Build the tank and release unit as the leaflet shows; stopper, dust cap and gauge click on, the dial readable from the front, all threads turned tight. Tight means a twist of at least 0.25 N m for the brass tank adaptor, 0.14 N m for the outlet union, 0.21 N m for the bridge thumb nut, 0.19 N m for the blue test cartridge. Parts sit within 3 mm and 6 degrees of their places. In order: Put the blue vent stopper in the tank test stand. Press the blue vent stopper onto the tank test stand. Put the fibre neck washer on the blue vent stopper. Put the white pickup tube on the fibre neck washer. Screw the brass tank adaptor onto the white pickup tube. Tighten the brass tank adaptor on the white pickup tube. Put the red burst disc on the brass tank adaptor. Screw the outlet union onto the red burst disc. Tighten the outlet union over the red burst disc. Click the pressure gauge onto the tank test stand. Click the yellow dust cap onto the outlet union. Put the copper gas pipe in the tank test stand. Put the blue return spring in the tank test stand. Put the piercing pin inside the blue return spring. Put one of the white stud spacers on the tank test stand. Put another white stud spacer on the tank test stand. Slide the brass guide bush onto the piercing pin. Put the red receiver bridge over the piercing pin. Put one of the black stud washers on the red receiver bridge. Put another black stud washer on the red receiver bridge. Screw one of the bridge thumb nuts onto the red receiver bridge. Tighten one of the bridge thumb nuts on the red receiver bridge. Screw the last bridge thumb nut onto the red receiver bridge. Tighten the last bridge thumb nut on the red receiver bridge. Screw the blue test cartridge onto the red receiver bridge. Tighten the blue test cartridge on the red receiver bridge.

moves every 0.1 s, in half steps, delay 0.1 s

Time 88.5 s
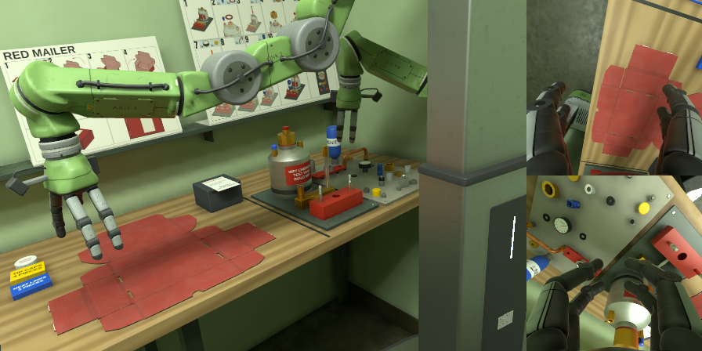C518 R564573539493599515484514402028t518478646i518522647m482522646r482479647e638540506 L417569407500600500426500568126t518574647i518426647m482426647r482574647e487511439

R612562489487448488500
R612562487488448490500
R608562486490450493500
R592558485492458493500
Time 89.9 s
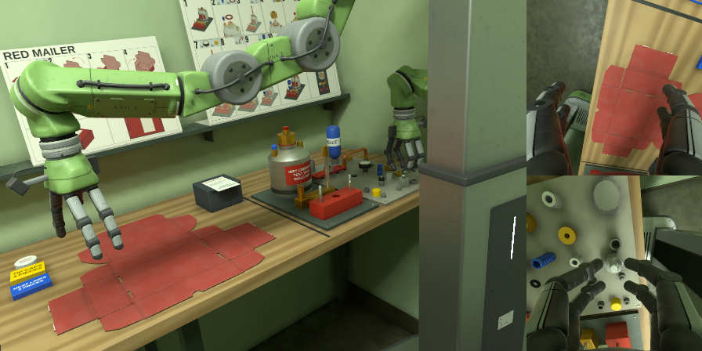C518 R599598535499600500542501409028t518478646i518522647m482522646r482479647e660538487 L417569407500600500426500568126t518574647i518426647m482426647r482574647e487511439

hold
hold
hold
R502514501
R502528501499500498500
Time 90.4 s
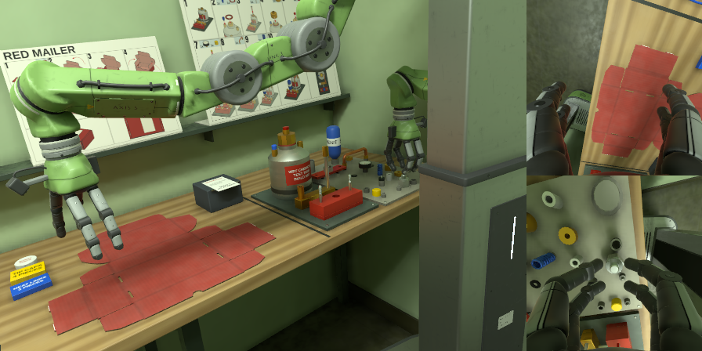C518 R599599535499600500542501409028t518478646i518522647m482522646r482479647e660538488 L417569407500600500426500568126t518574647i518426647m482426647r482574647e487511439

R502540501
R502542501500500500500
R502534499
R502520501
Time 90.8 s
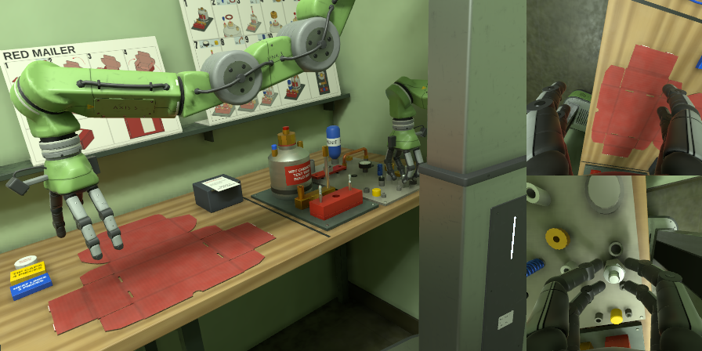C518 R599608535501600500542500409028t518478646i518522647m482522646r482479647e660540488 L417569407500600500426500568126t518574647i518426647m482426647r482574647e487511439

R502508501
hold
R502500501
hold
Rt500502500i500497500m500498500r500503500
Rt500505500i500495500m500496500r500505500
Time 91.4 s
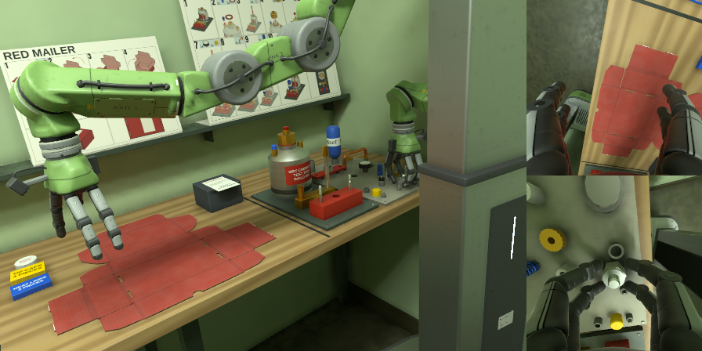C518 R599609535500600500542500409027t518478646i518521647m482521646r482479647e660540488 L417569407500600500426500568126t518574647i518426647m482426647r482574647e487511439

R502500501500498500500i500495500r500505500
Rt500505500i500495500m500496500r500505500
Rt500505500i500495500m500496500r500505500
Rt500505500i500495500m500496500r500505500
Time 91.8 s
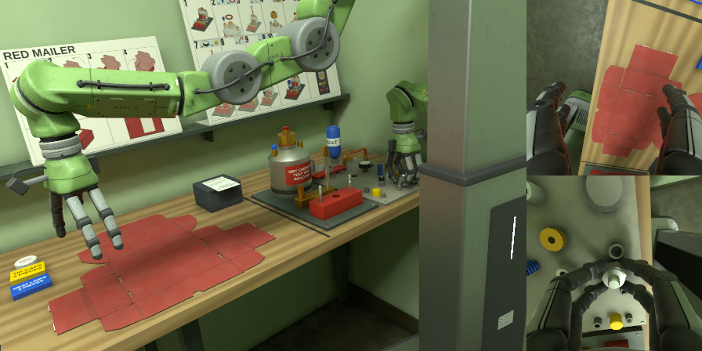C518 R599609535500600500543500410015t518485647i518515647m482517646r482485647e660540488 L417569407500600500426500568126t518574647i518426647m482426647r482574647e487511439

R502500501500498500500t500501500m500501500r500503500
Rt500505497i500491496m500492497r500509496
R502502501t500511495i500483492m500483493r500517492
R502502501500498500500t500515493i500478489m500477490r500522489
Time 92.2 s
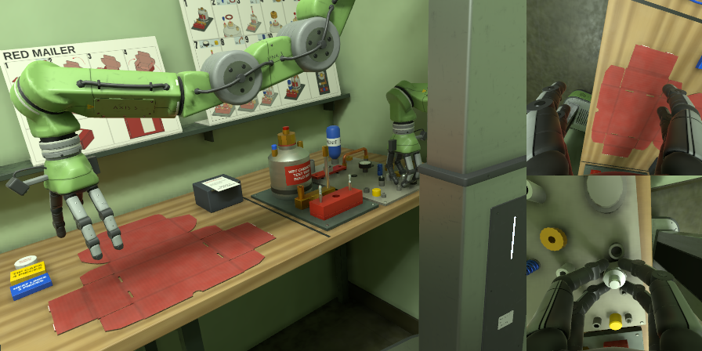C518 R599609535501600500544500410005t519489645i518510645m482512645r482490645e660540488 L417569407500600500426500568126t518574647i518426647m482426647r482574647e487511439

R500496500t500509496i500485492m500485493r500516492
R496478501499494502500t500505498i500489495m500491496r500512494
R484456504499488502500
R460440507500470500500t499504498
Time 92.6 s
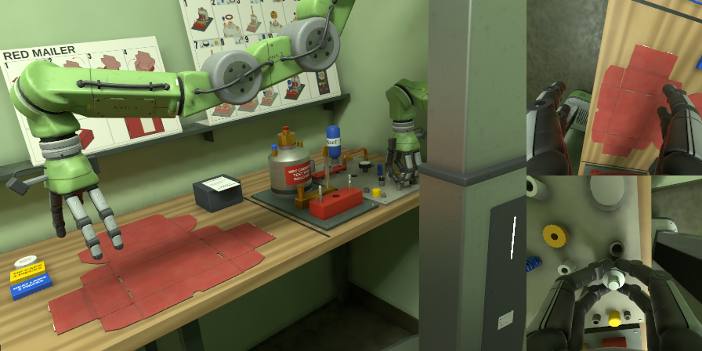C518 R598605535500600500548500412001t519492644i518509645m482509644r482490645e659540489 L417569407500600500426500568126t518574647i518426647m482426647r482574647e487511439

R437434509500452500500t499505498i500488495m500491496r500514494
R415430513500434500500t499507497i500486493m500488495r500516493
R402428515498424499500t499508496i500484492m500486493r500518491
R394428515498418499500t499509496i500483491m500485493r500519491
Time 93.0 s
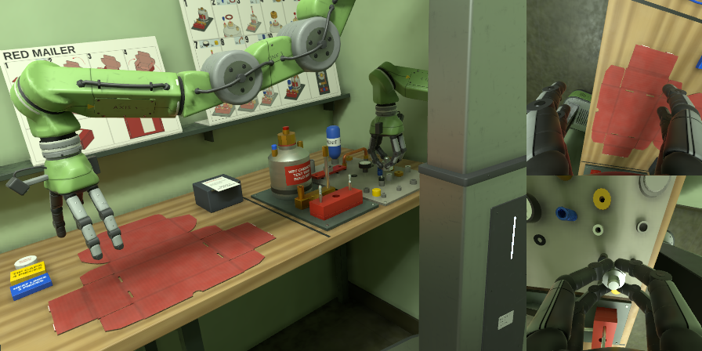C518 R582591537500600500580500440001t519492644i518508645m482509644r482490645e648540500 L417569407500600500426500568126t518574647i518426647m482426647r482574647e487511439

R392428514500416500500
R394428513499416502500
R398426514499418502500
R398426514499418502500
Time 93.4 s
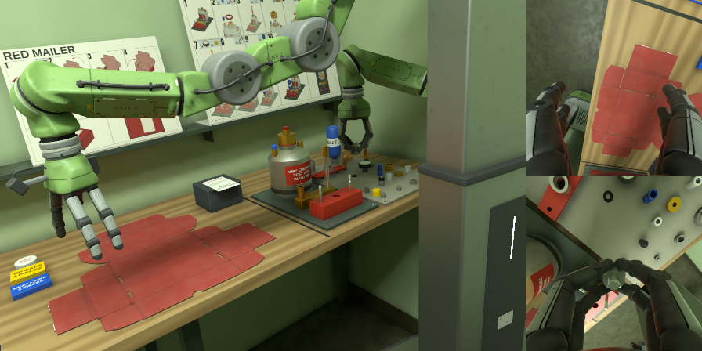C518 R559576540501600500600499494000t519492644i518508645m482509644r482490645e627533510 L417569407500600500426500568126t518574647i518426647m482426647r482574647e487511439

R398426514499418502500
R396426513499418502500
R395428515499418502500
R394432515499418502500
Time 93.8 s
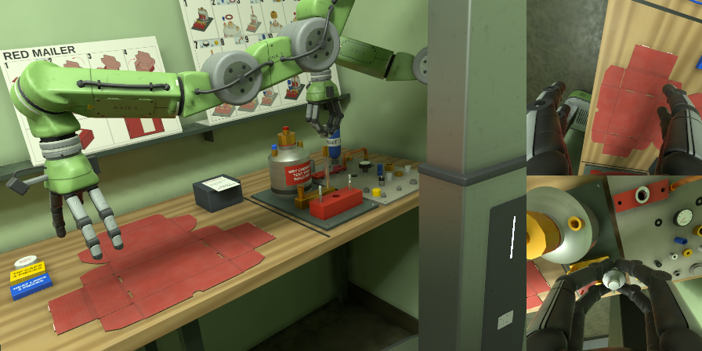C518 R537562542501600500587499550000t519492644i518508645m482509644r482490645e607520517 L417569407500600500426500568126t518574647i518426647m482426647r482574647e487511439

R394438515499420502500
R404448514501428504500
R421464512501440504500
R450488508501462504500
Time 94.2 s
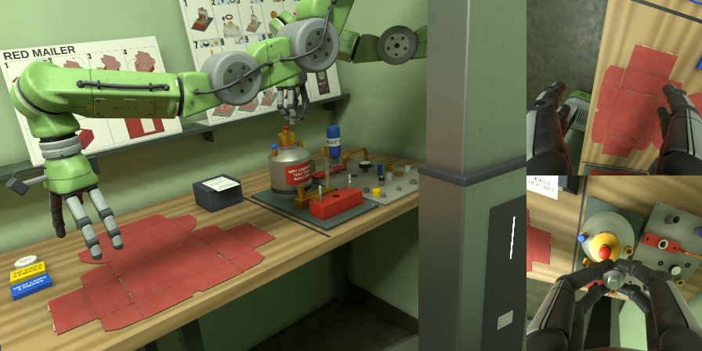C518 R517551545501600500551500586000t519492644i518508645m482509644r482490645e588507522 L417569407500600500426500568126t518574647i518426647m482426647r482574647e488511439

R474508503501478504500
R494514500
R502506501499498502500
hold
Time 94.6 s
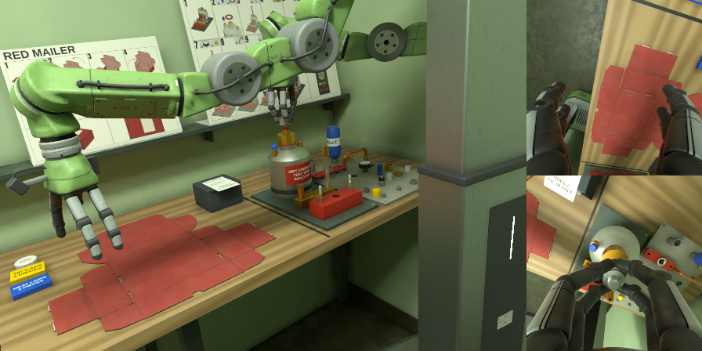C518 R513552546500600500542500591000t519492644i518508645m482509644r482490645e585506523 L417569407500600500426500568126t518574647i518426647m482426647r482574647e488511439

hold
R502500499
R502500499
R504500499
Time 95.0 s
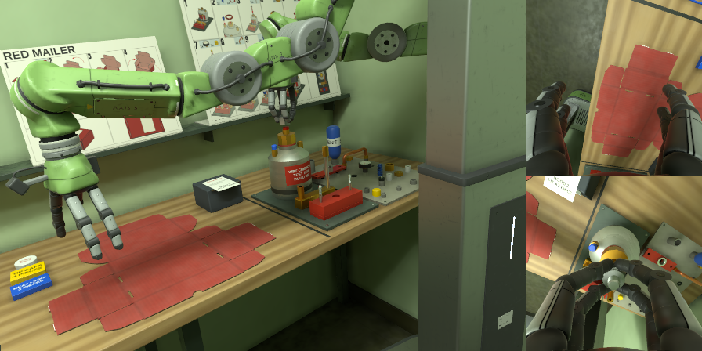C518 R513553546500600500543500590000t519492644i518508645m482509644r482490645e585507523 L417569407500600500426500568126t518574647i518426647m482426647r482574647e487511439

R504504499
R504508499
R502510499
R502510499
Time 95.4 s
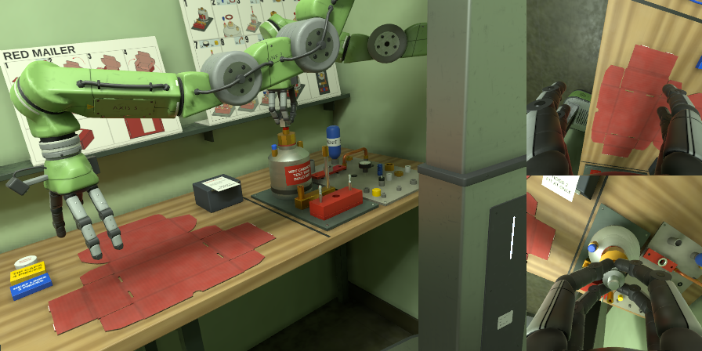C518 R513555546500600500543500590000t519492644i518508645m482509644r482490645e586508523 L417569407500600500426500568126t518574647i518426647m482426647r482574647e488511439

R502510499
R504510499
R504510499
R504510499
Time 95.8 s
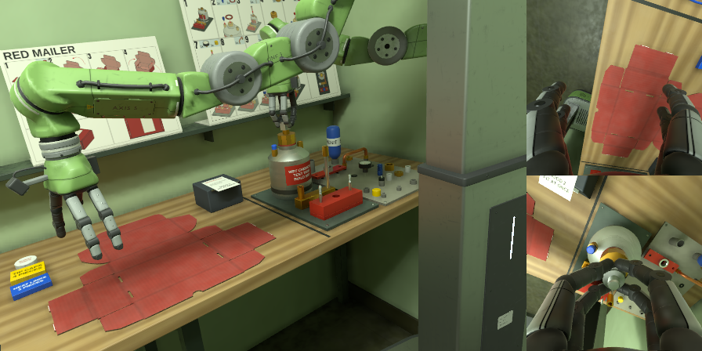C518 R513557546500600500543500590000t519492644i518508645m482509644r482490645e586509523 L417569407500600500426500568126t518574647i518426647m482426647r482574647e487511439

R502508499
R502504499
R502498499
hold
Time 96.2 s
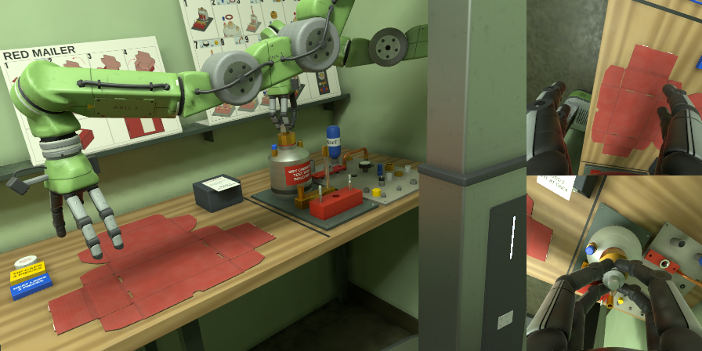C518 R513558546500600500543500590000t519492644i518508645m482509644r482490645e586510523 L417569407500600500426500568126t518574647i518426647m482426647r482574647e487511439

hold
hold
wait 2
R502498499500546500500
R502498499500594500500
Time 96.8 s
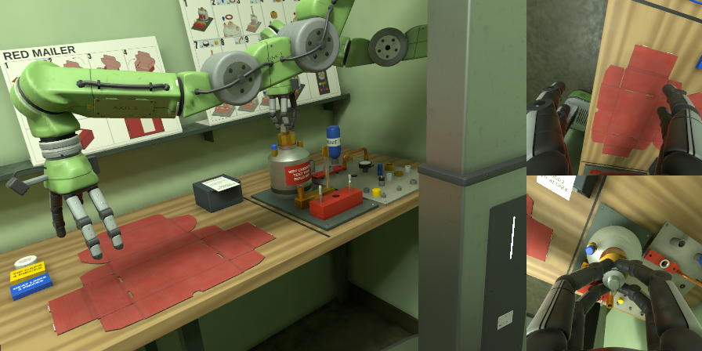C518 R513558546500600500545500589000t519492644i518508645m482509644r482490645e586510523 L417569407500600500426500568126t518574647i518426647m482426647r482574647e487511439

R502498499500618500500
R502498499500620500500
R502498499500622500500
R502498499500622500500
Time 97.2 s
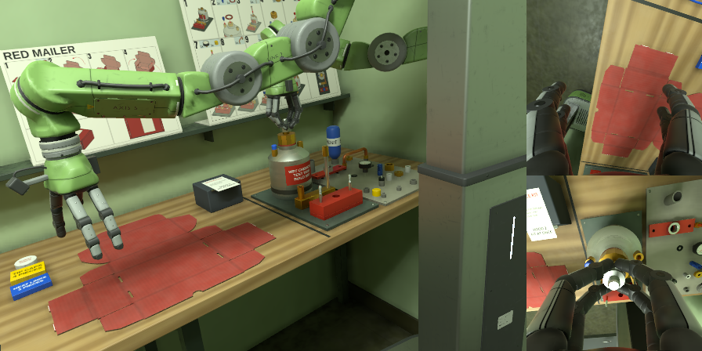C518 R513558546500600499596500528000t519492644i518508645m482509644r482490645e585514523 L417569407500600500426500568126t518574647i518426647m482426647r482574647e487511439

R502498499500620500500
R502498499500620500500
R501498498500620500500
R501498498500620500500
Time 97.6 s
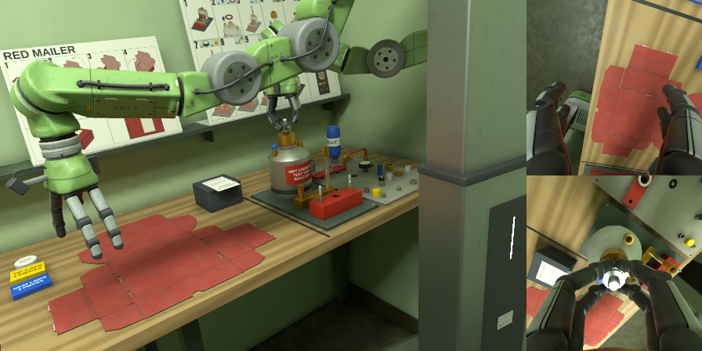C518 R514558546500600500584500446000t519492644i518509645m482509644r482490645e584518523 L417569407500600500426500568126t518574647i518426647m482426647r482574647e487511439

R501498498500620500500e494508500
R501498498500620500500e494500498
R501498498500620500500e494496498
R501498498500622500500e496498499
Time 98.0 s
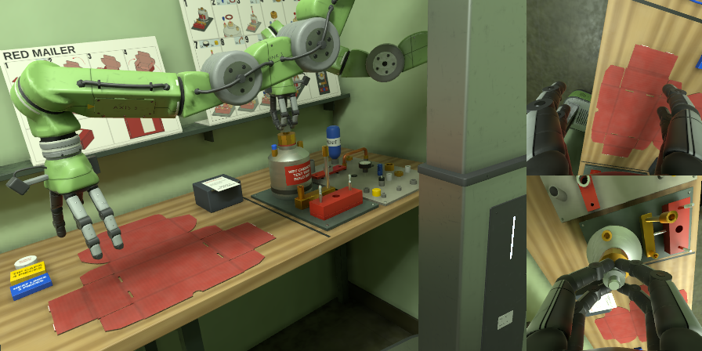C518 R513558546500600500515500401000t519493644i518509645m482509644r482490645e584519523 L417569407500600500426500568126t518574647i518426647m482426647r482574647e487511439

R501498498500620500500e496498499
R501498498500620500500e496498499
R500498500500620500500e498496499
R502498501500620500500
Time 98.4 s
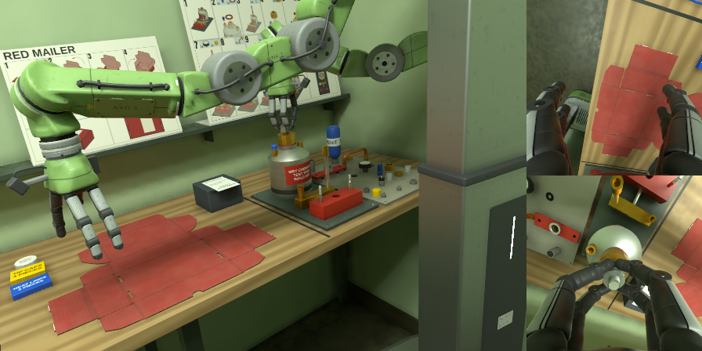C518 R513558546500600500435500424000t519492644i518508645m482509644r482490645e584519523 L417569407500600500426500568126t518574647i518426647m482426647r482574647e487511439

R502498501499620502500e498498501 Le498500499
R502498501499620502500
R502498501500620500500e498498499 Le498502499
R502498501500622500500e494498500
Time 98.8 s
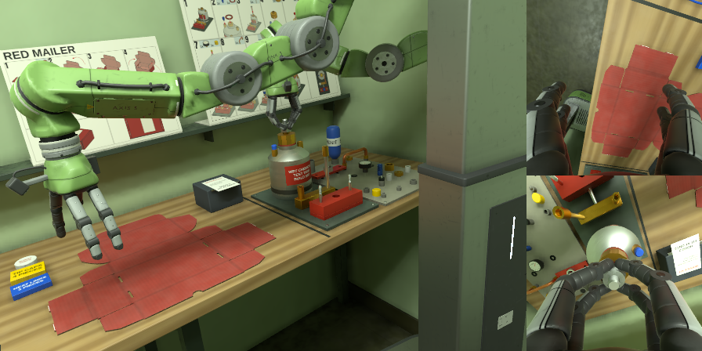C518 R513558546500600500400500499000t519492644i518508645m482509644r482490645e583520523 L417569407500600500426500568126t518574647i518426647m482426647r482574647e487512439

R502498501500622500500e496496499
R502498501499620502500
R502498499499620502500
R502498499500612500500
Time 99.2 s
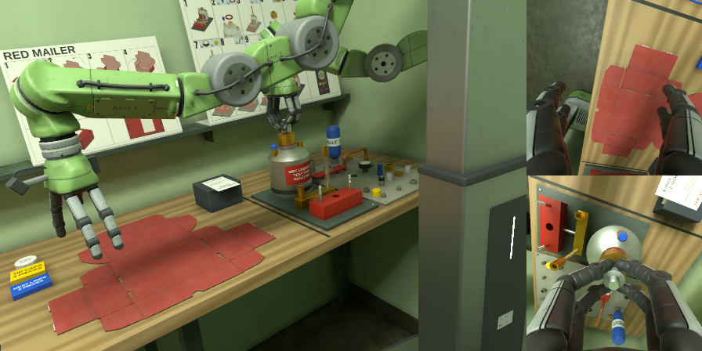C518 R513558546500600500434500575000t519492644i518508645m482509644r482490645e583521524 L417569407500600500426500568126t518574647i518426647m482426647r482574647e487512439

R502498499500574500500
hold
hold
hold
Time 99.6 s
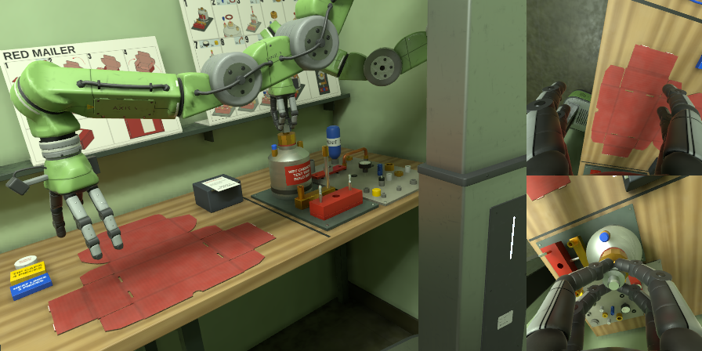C518 R513558546500600500471500596000t519492644i518508645m482509644r482490645e583522524 L417569407500600500426500568126t518574647i518426647m482426647r482574647e487512439

Rt499506497i500485493m500488494r500516492
R502498499500496500500t499499499i500496497m500497498r500506496
R502498499500494500500t499490502i500508501m500508502r500493501
R502496499500494500500t499487503i500512502m500512503r500489502
R502496499499494502500t499487503i500513502m500513503r500489502
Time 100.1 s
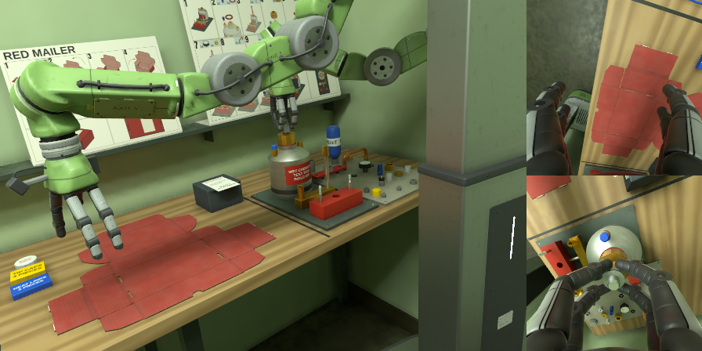C518 R513558546500600500469500595010t519487645i518512645m482512645r482487645e583522524 L417569407500600500426500568126t518574647i518426647m482426647r482574647e487512439

R503498497502488501500t500493501m500509502r500492501
R504498499502452501500t500499500i500503500m500503500r500498500
R504498499500412500500m500499500
R504498499500388500500i500499500
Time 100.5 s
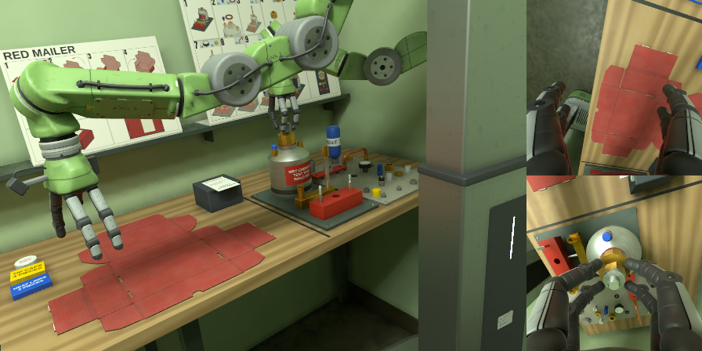C518 R513558546500600500448500585028t518478647i518522646m482522647r482478647e583521524 L417569407500600500426500568126t518574647i518426647m482426647r482574647e487512439

R502498499500384500500
R502498499500384500500
R502498499500384500500
R504500499500382500500
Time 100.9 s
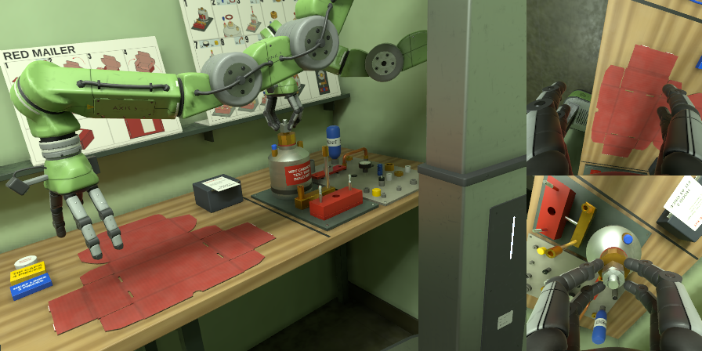C518 R513558546500600500402500520027t518478647i518521646m482521647r482479647e584518523 L417569407500600500426500568126t518574647i518426647m482426647r482574647e487512439

R504498499500382500500
R504498499500384500500
R502498499500384500500
R502498499500384500500
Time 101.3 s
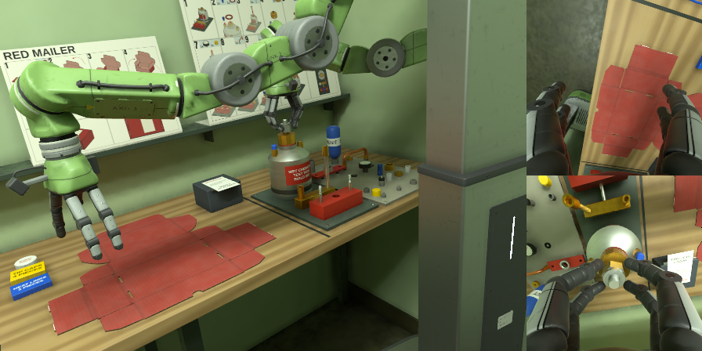C518 R513558546500600500419500441027t518478647i518521646m482521647r482479647e585515523 L417569407500600500426500568126t518574647i518426647m482426647r482574647e487512439

R502498499500384500500
R502498499500384500500
R502498499500384500500
R504498499500384500500
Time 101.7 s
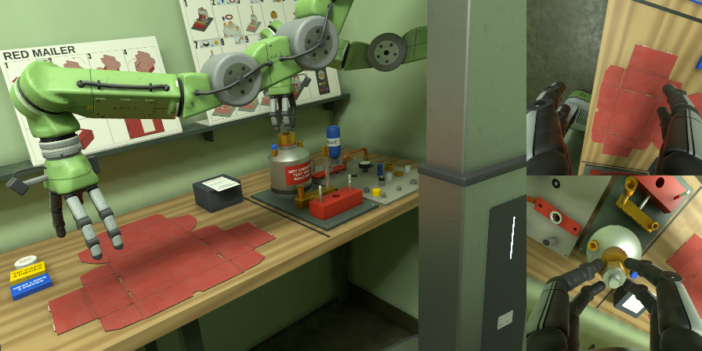C518 R513558546500600500489500401027t518478647i518521646m482521647r482479647e585511523 L417569407500600500426500568126t518574647i518426647m482426647r482574647e487512439

R504498499500384500500
R504498499501384502500
R502498499499384502500
R502498499500384500500
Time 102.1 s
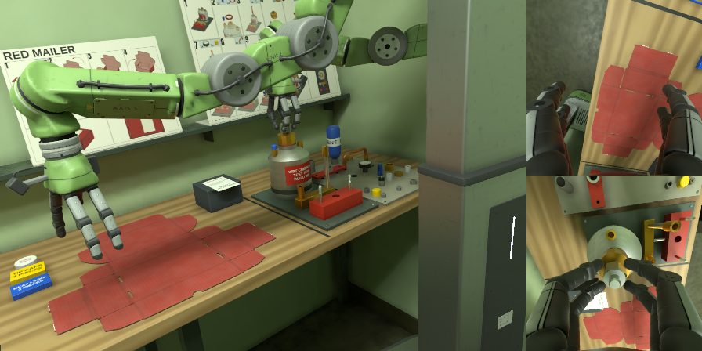C518 R513558546500600500565500424027t518478647i518521646m482521647r482479647e586508523 L417569407500600500426500568126t518574647i518426647m482426647r482574647e487512439

R502498499500384500500
R502500499502384501500
R502500499500384500500
R504498499500384500500
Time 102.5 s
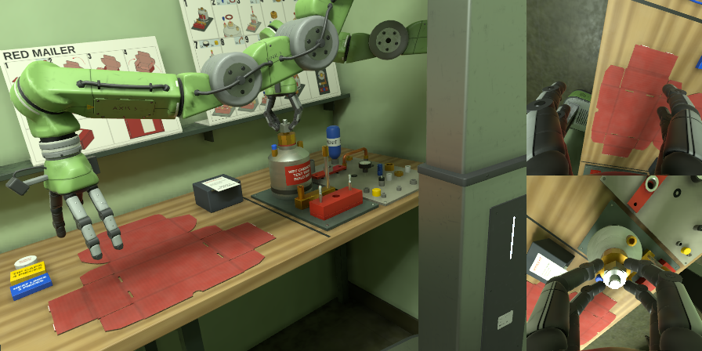C518 R513558546500600500600500496027t518478647i518521646m482521647r482479647e587504522 L417569407500600500426500568126t518574647i518426647m482426647r482574647e487512439

R504496499499382502500
R504498499499384502500e501494498
R502498499500384500500e496502499
R502498499500384500500
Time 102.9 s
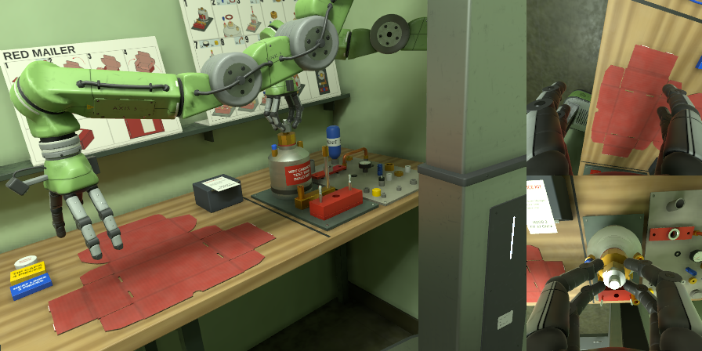C518 R513558546500600500571500571027t518478647i518521646m482521647r482479647e587502522 L417569407500600500426500568126t518574647i518426647m482426647r482574647e487512439

R502498499500382500500
R504500499500384500500e498498499 Le496496499
R502500499500392500500
R502498499500430500500
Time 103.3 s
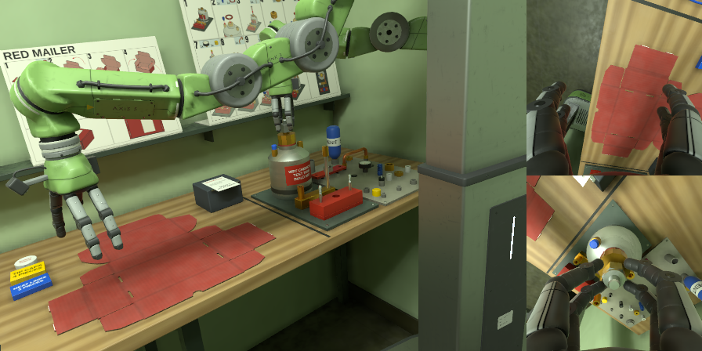C518 R513558546500600500496500600027t518478647i518521646m482521647r482479647e587501522 L417569407500600500426500568126t518574647i518426647m482426647r482574647e487512439

R502496499499472502500
hold
R504500499500500500500
hold
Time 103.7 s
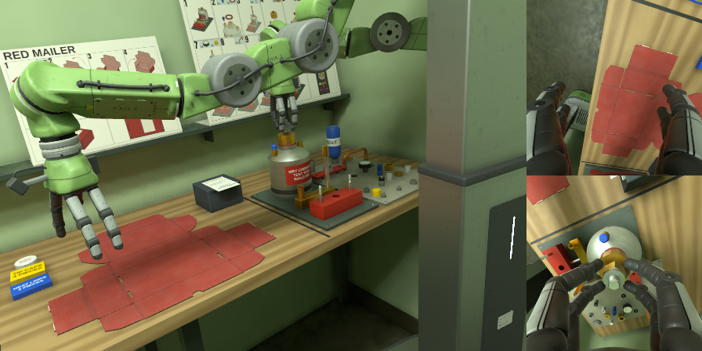C518 R513558546500600500474500597027t518478647i518521646m482521647r482479647e587501522 L417569407500600500426500568126t518574647i518426647m482426647r482574647e487512439

Rt500503500i500498500m500497500r500503500
R502498499500502500500t500505500i500496500m500494500r500505500
R502498499500504500500t500505500i500496500r500505500
R504498499500504500500t500505500i500496500m500494500r500505500
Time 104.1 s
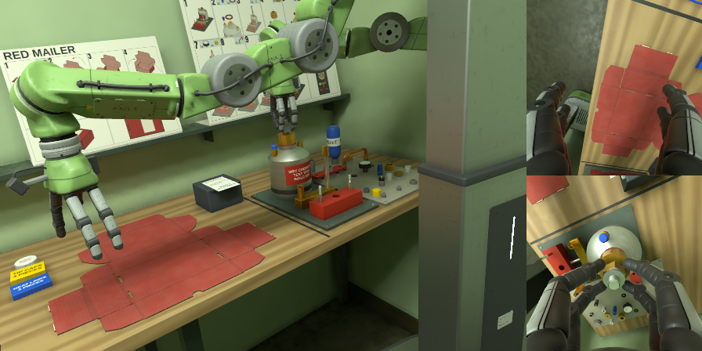C518 R513558546500600500476500597019t518483647i518518646m482516647r482483647e587501522 L417569407500600500426500568126t518574647i518426647m482426647r482574647e487512439

R504498499500506500500t500505500i500496500m500494500r500505500
Rt500505500i500496500m500494500r500505500
R502500499500512500500t500505500i500496500r500505500
R502500499502548501500i500496500r500501500
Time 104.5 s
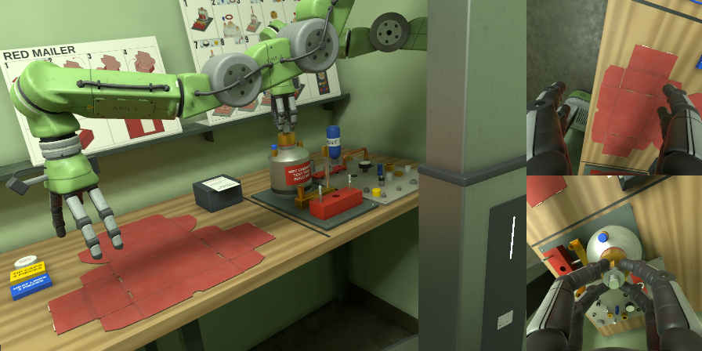C518 R513558546500600500480500598010t518488647i518514646m482512648r482487647e587501522 L417569407500600500426500568126t518574647i518426647m482426647r482574647e487512439

R502500499502590501500t500503498i500497499m500494497r500504498
R502500499499612502500t500508496i500491496m500487494r500511495
R502498499499616502500t500511495i500486494m500482492r500516493
R502498499500616500500t500512494i500485493m500481491r500517492
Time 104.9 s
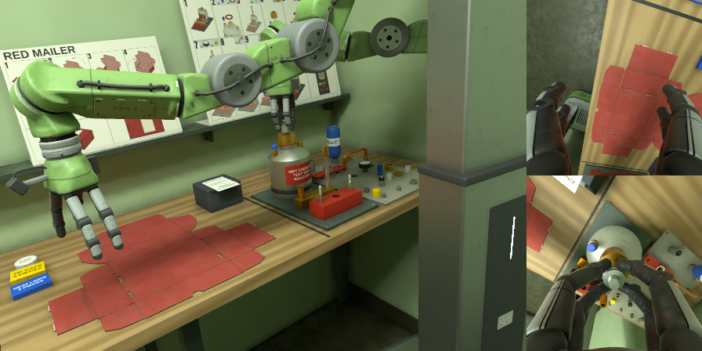C518 R513558546500600500549500587004t519490646i518510645m482510646r482490646e587505522 L417569407500600500426500568126t518574647i518426647m482426647r482574647e487512439

R502496499500616500500t500512494i500485493m500481491r500516492
R502496499500618500500
R502496501500618500500t499511495
R502496501500616500500i500485493r500516493
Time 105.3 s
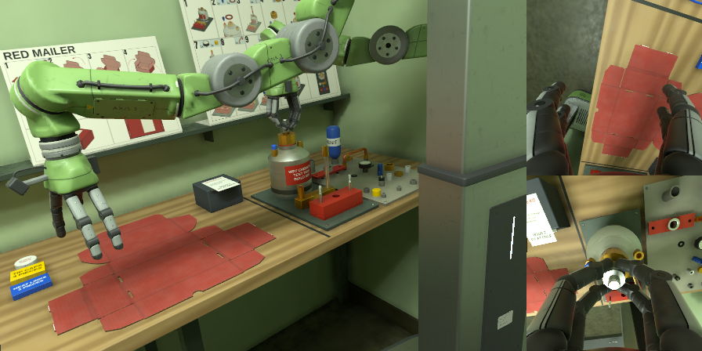C518 R513558546500600500597500523002t519492645i518510645m482508646r482491645e586509523 L417569407500600500426500568126t518574647i518426647m482426647r482574647e487512439

R502496501502616501500
R502496499502616501500
R502496499500616500500t499510495r500515493
R502496501500616500500
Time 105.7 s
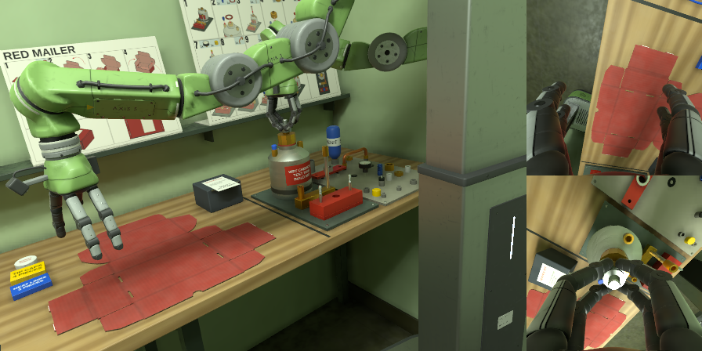C518 R513558546500600500583500444002t519492645i518510645m482509646r482492645e585514523 L417569407500600500426500568126t518574647i518426647m482426647r482574647e487512439

R502496501500616500500t499509496i500486494m500483492r500514494
R502496499500616500500i500487494
R502496499500618500500m501484492r501513494
R502496499500618500500
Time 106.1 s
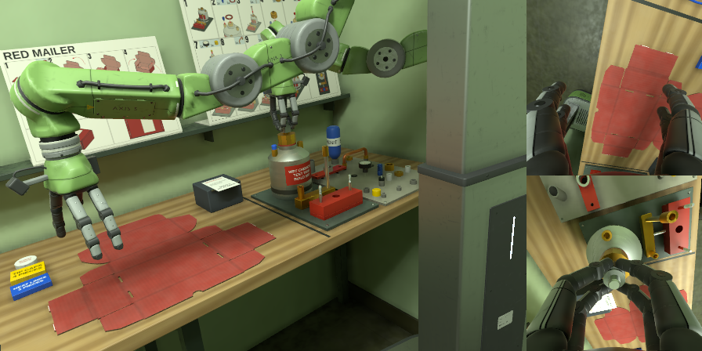C518 R513558546500600500515500401002t519491646i518510645m482508646r482491646e584517523 L417569407500600500426500568126t518574647i518426647m482426647r482574647e487512439

R502498499500616500500t499508496i501488494m501485493r501512494
R502498499500616500500m501486493r501512494e494504500
R502496499500616500500i501489495r501512495
R502496499500616500500m501485493r501512494e494498500
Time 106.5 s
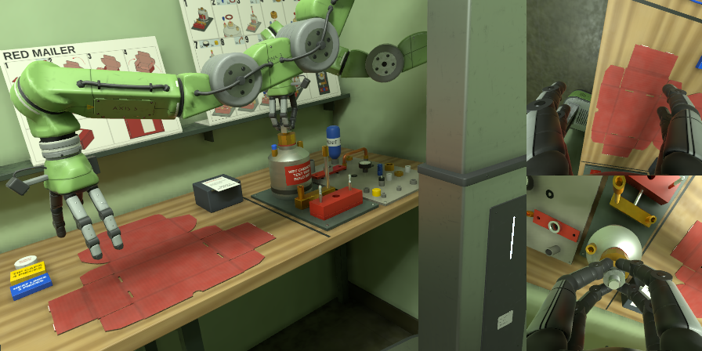C518 R513558546500600500438500422003t519491646i518510645m482509646r482491646e584520523 L417569407500600500426500568126t518574647i518426647m482426647r482574647e487512439

R502496499500618500500t499509496i501488494m501485493r501513494e496496501
R502496499500618500500
R502496499500616500500
R502496499499616502500
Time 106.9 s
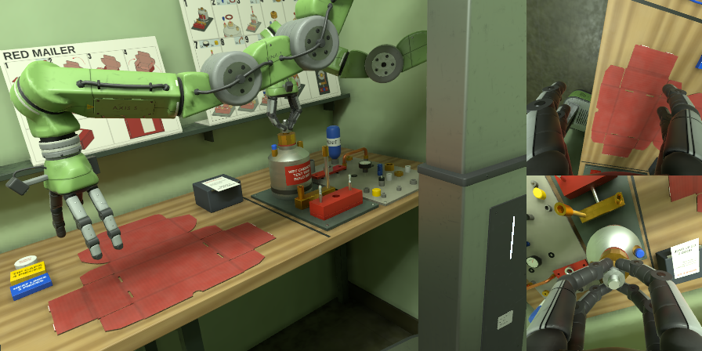C518 R513558546500600500400500493002t519491646i518509645m482508646r482491646e583521523 L417569407500600500426500568126t518574647i518426647m482426647r482574647e487512439

R502496499499616502500
R502496499500616500500
R502496499500616500500
R502496499500616500500
